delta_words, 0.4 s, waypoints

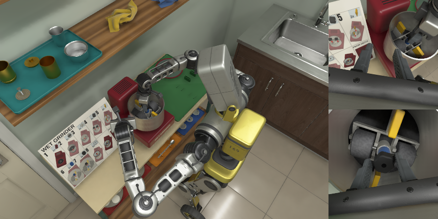R -99 1137 823, 0 100 0, -17 0 -99, 46. L -195 1023 666, -13 64 76, 98 0 17, 40. Base. Camera 1348, 0 82 57, 100 0 0

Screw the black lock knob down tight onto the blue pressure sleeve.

R down 1 tipaway 0 close 46 L down 1 near 1 B500500500
